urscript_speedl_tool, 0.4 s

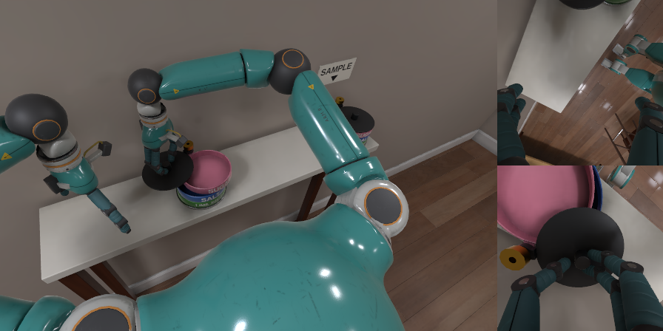R -192 554 488, -1 100 0, -43 0 -90, 20, tips 0 -23 145, 12 19 147, -12 9 147. L -291 501 309, 0 100 -1, 85 0 -53, 126, tips 0 88 137, 12 -87 138, -12 -87 138. Base. Camera 651, 4 75 66, 100 -6 0

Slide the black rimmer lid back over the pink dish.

speedl(in_tool([0.092, 0.001, -0.003, 0.01, 0.00, -1.11]), a=5) # right
rq_move(255) # right
set_thumb([0.000, 0.006, -0.002]) # right
set_index([0.000, -0.005, -0.002]) # right
set_middle([0.000, -0.006, -0.003]) # right
speedl(in_tool([0.000, 0.000, 0.000, 0.00, 0.00, 0.00]), a=5) # left
rq_move(0) # left
set_thumb([0.000, 0.000, 0.000]) # left
set_index([0.000, 0.000, 0.000]) # left
set_middle([0.000, 0.000, 0.000]) # left
set_base([0.000, 0.000, 0.000])
